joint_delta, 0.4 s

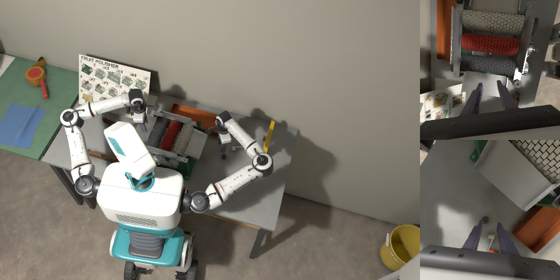R joints 108 54 -108 101 -80 85 -69, 468 -286 99, 1 0 -100, 92 39 1, 40. L joints 107 30 -88 96 -78 97 -16, 465 113 200, 7 -1 -100, -99 -12 -7, 41. Torso joints 351. Base. Camera -559 -346 1832, 52 6 -85, 15 -99 2

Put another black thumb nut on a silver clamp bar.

R465532476521463458450500 L486469504426461496278501 B500500500
